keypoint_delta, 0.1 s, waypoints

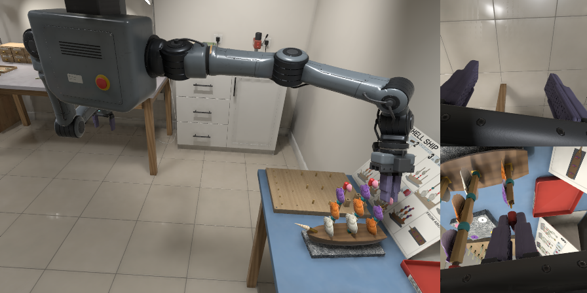R 498 469 563, 3 91 -42, 100 0 7, 11. L -621 720 1370, 0 100 0, -97 0 25, 94. Base. Camera 1430, 3 51 86, 100 -6 0

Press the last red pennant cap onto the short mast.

R500508498511500501489500499 L500499500 B500500500
